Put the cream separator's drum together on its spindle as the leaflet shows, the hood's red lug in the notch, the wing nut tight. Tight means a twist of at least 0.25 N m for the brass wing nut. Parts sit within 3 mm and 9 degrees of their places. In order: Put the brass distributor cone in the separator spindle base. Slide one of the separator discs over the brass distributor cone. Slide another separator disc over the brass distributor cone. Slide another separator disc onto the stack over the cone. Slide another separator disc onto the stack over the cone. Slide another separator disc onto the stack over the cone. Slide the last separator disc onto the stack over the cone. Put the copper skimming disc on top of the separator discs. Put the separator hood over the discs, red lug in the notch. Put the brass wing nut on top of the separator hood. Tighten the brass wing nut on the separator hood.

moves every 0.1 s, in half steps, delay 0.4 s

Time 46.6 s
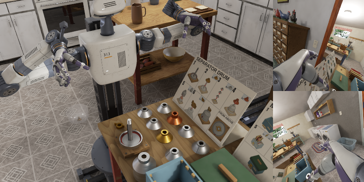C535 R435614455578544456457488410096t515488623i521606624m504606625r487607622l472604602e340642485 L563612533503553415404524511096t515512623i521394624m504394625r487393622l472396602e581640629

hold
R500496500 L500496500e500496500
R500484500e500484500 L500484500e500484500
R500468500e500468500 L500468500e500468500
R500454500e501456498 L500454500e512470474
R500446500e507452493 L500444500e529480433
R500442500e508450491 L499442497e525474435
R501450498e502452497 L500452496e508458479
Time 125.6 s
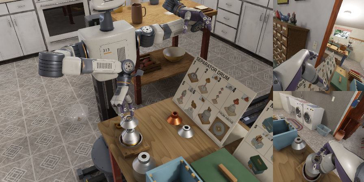C535 R479677461531592475439499421019t515523624i515569625m507544567r490542559l478540554e409608463 L563606533503553415404524511096t515512623i521394624m504394625r487393622l472396602e581634629

R503512499
R502514501
R500516500
R500518500
R500520500
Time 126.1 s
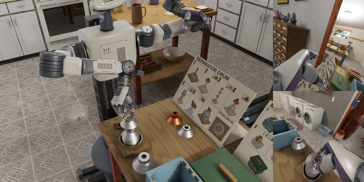C535 R479678461530592474439498421019t515523624i515569625m507544567r490541560l478540554e410608463 L563606533503553415404524511096t515512623i521394624m504394625r487393622l472396602e581634629

R500522500
R497528501
R500532500
R500534500
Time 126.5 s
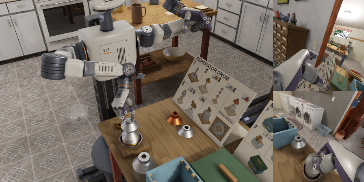C535 R480681461530592474439498421019t515523624i515569625m507544568r490541560l478540554e411610463 L563606533503553415404524511096t515512623i521394624m504394625r487393622l472396602e581634629

R500532500
R500530500
R500522500
R500516500t499504500
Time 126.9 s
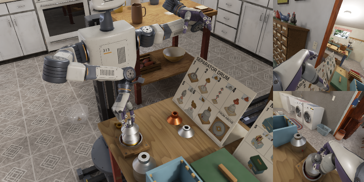C535 R479686461530592474439498421019t515523624i515569625m507544568r490541560l478540554e412613462 L563606533503553415404524511096t515512623i521394624m504394625r487393622l472396602e581634629

R500508500t500501500i500499500
Rt500499500i500501500
Rt500497500i500504500
Rt500495500i500505500
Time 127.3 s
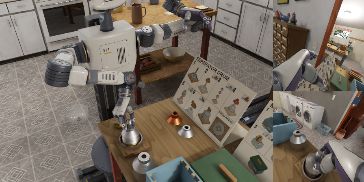C535 R479692461530592474439498421019t515523624i515569625m507544568r490541560l478540554e414617461 L563606533503553415404524511096t515512623i521394624m504394625r487393622l472396602e581634629

Rt500494500i500507500m500500503r500500502l500500502
Rt500497500i500504500m500499504r500499503l500500503
Rm500499505
Rr500499503
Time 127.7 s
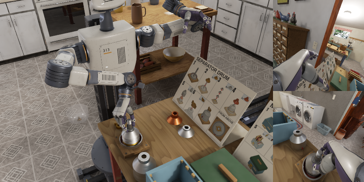C535 R480693461530592474439498421021t515521624i515571625m507544568r490541560l478540554e414617461 L563606533503553415404524511096t515512623i521394624m504394625r487393622l472396602e581634629

Rl500500502
Rr500500502
hold
Rl501499501
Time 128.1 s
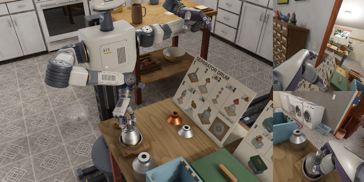C535 R479693461530592474439498421028t515517624i515577625m507543573r490540563l478540557e414617461 L563606533503553415404524511096t515512623i521394624m504394625r487393622l472396602e581634629

Rm500500501
R500492500r500500501
R499476502
R496456502
R495440504
R503426507e486452515
R518416509500498500500
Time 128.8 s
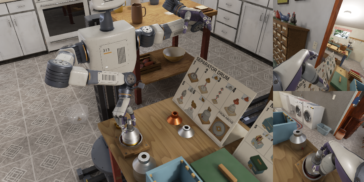C535 R479693461530592474439498421028t515517624i515577625m507543574r490540566l479539559e414617461 L563606533503553415404524511096t515512623i521394624m504394625r487393622l472396602e581634629

R545438515500494500500
R578486519500490500500
R599528520500488500500
R608544521500488500500
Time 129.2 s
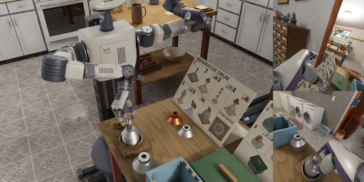C535 R479684462530592474439498421028t515517624i515577625m507543574r490540566l479539560e411610463 L563606533503553415404524511096t515512623i521394624m504394625r487393622l472396602e581634629

R605544522500488500500
R602544522500486500500
R600542521501486498500
R603544521501488498500e581550526
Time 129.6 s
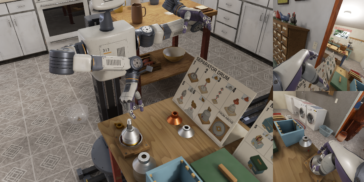C535 R493676466532592476444498417028t515517624i515577625m507543574r490540566l479539560e422608465 L563606533504553415404524511096t515512623i521394624m504394625r487393622l472396602e581634629

R605544522499488497500e574578521
R605544522498486499500e565598520
R599542520498488499500e558606525
R592542519500488500500e555606533 Le499498502
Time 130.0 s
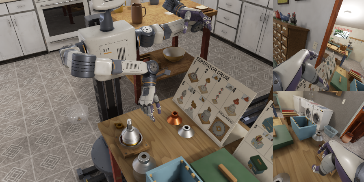C535 R511684470533592479451498413028t515517624i515577625m507543574r490540566l479539560e440615470 L563606533504553415404524511096t515512623i521394624m504394625r487393622l472396602e581634629

R580542516500490500500e547598537
R561542513499494497500e537576535
R540540509499496497500e523558527 Le498498503
R522534502e511540516
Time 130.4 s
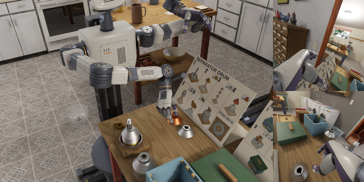C535 R535694475535592483459498409028t515517624i515577625m507543574r490540566l479539560e455632475 L563606533503553415404524511096t515512623i521394624m504394625r487393622l472396602e581635628

R509526501e502530508
Re501514503
R498504499498500499500
hold
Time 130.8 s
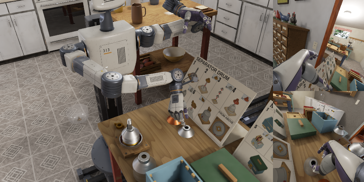C535 R547701478536592485463499407028t515517624i515577625m507543574r490540566l479539560e463648482 L563606533503553415404524511096t515512623i521394624m504394625r487393622l472396602e581635628

hold
R501514498
R501526498
R500530500
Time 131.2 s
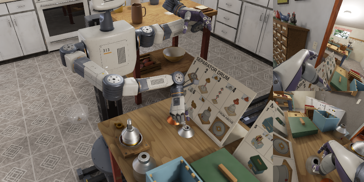C535 R549705478536592485464498407028t515517624i515577625m507543574r490540566l479539560e463652483 L563606533503553415404524511096t515512623i521394624m504394625r487393622l472396602e581635629

R500526500e495528504
R500520500e497530505
R498516499e495528504
R500508500
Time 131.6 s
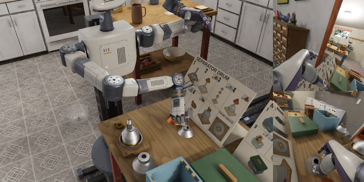C535 R549708478536592484464498407028t515517624i515577625m507543574r490540566l479539560e463653484 L563606533503553415404524511096t515512623i521394624m504394625r487393622l472396602e581635629

hold
hold
Rt500505500i500495500
hold
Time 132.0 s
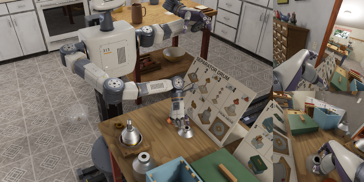C535 R549712478536592484464498407028t515517624i515577625m507543574r490540566l479539560e463658485 L563606533503553415404524511096t515512623i521394624m504394625r487393622l472396602e581634629

Rt500505500i500495500
Rt500500499i500499500
Rt500504499i500495499m500500499r500501499l500500499
Rm500500497r500500497l500500498
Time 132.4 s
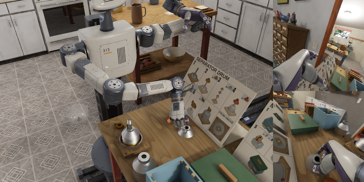C535 R549713478536592484464498407027t515518624i515576625m507543574r490540566l479539560e463659485 L563606533503553415404524511096t515512623i521394624m504394625r487393622l472396602e581634629

Rl500500497
Rm500500497r500500497
Rm500500497l500501498
Rr500501498
Rt500504500m500501498l500501499
hold
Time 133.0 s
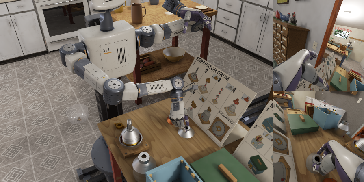C535 R549713478536592484464498407021t515521624i515571625m507543572r490540564l479539558e463659485 L563606533503553415404524511096t515512623i521394624m504394625r487393622l472396602e581634629

Ri501496500r499501499l500500499
R500498500t500505499i501495499m500500499
R500496500i501494499r500501498
R500490500t500506499i500494499m500500498l501500499
R498480499i500494499m500500498r500501498l501501498
R498466499500498500500t500506499
R492452497500492500500i501494499m500500499
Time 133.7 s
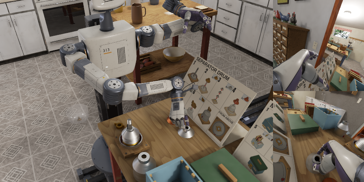C535 R549713478536592484464498407021t515522624i515571625m507544568r490541561l478540555e463659485 L563606533503553415404524511096t515512623i521394624m504394625r487393622l472396602e581634629

R484440495500482500500r500500499
R470432491500472500500
R455436485500466500500
R440444483500462500500t501507499
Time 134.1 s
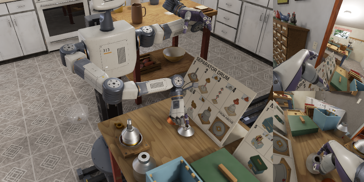C535 R549710478536592484464498407019t515523624i515570625m507544566r490542559l479541553e462657484 L563606533503553415404524511096t515512623i521394624m504394625r487393622l472396602e581634629

R434452481500460500500t501508499i501493499m500501499r500500499l500500499
R429456481502460501500i501492499m500501498e395476445
R427458480502460501500r500501498e388482452 Le501500498
R427460480500460500500t501508499i501491498
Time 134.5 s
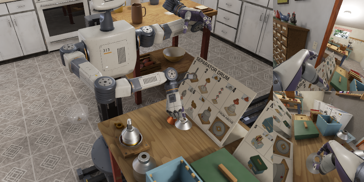C535 R543696477539592491481498402019t515523624i515569625m507544565r490542558l479541553e453649474 L563606533503553415404524511096t515512623i521394624m504394625r487393622l472396602e581634629

R427460480500460500500
R429458481500460500500
R429458481502460501500
R429460481502460501500
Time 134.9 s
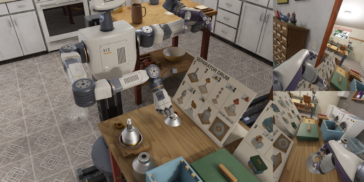C535 R531688474539592500506498400019t515523624i516569626m507545564r490542557l478541552e432643462 L563606533503553415404524511096t515512623i521394624m504394625r487393622l472396602e581635629

R429458478500460500500
R427462480500460500500
R427464480501462498500
R426470479501460498500
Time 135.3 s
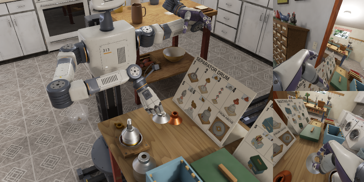C535 R515678469537592513537498407019t515523625i516569625m507545564r490543556l478541552e409639457 L563606533503553415404524511096t515512623i521394624m504394625r487393622l472396602e580634629

R424480478500460500500
R424494478500462500500
R427506480502464501500
R443520485502468501500
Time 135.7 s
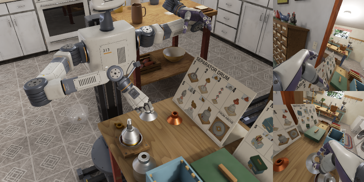C535 R500671466532592522561498420019t515523625i516569625m507545564r490543556l478541552e387637459 L563606533503553415404524511096t515512623i521394624m504394625r487393622l472396602e580634629

R468536491499478502500
R489540495499486502500
R498536499
R500522500
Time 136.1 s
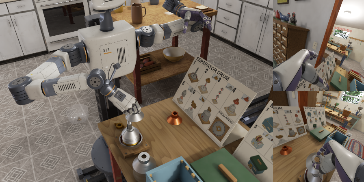C535 R484668462526592530579498439019t515523625i516569625m507545564r490543556l478541552e370638464 L563606533503553415404524511096t515512623i521394624m504394625r487393622l472396602e581634629

hold
R500502500
hold
hold
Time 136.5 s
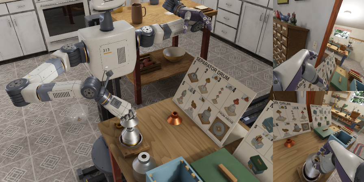C535 R480675460521592533586498449019t515523625i516569625m507545564r490543556l478541552e366642466 L563606533503553415404524511096t515512623i521394624m504394625r487393622l472396602e581634629

R502502501502500501500
R502504501501498503500
R500508500501498503500
R500510500
R500514500
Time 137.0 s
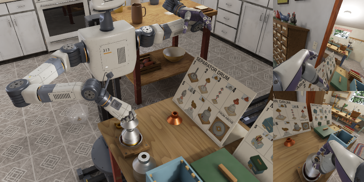C535 R480677460521592533586499449019t515523625i516569625m507545564r490543556l478541552e366642466 L563606533503553415404524511096t515512623i521394624m504394625r487393622l472396602e581634629

R500514500
R500514500
R500516500
R500520500t501510498i500492498m500500499l500501499
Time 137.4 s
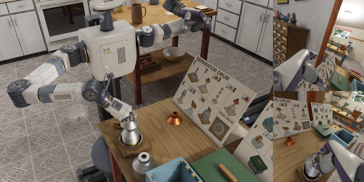C535 R480678461520592534586500450019t515523625i516569625m507545564r490543556l478541552e367643465 L563606533503553415404524511096t515512623i521394624m504394625r487393622l472396602e581634629

R498524499
R498528499e499506502
R500530500e499504502 Le500500500
R500528500
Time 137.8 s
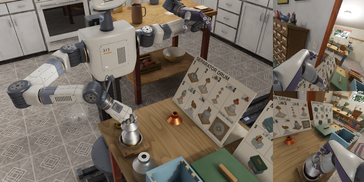C535 R480681461520592534586500450019t515523625i516569625m507545564r490543556l478541552e367644465 L563606533503553415404524511096t515512623i521394624m504394625r487393622l472396602e581634629

R500526500
R500520500
R500514500t500507499i501494499
R500506500t500502500i500498500
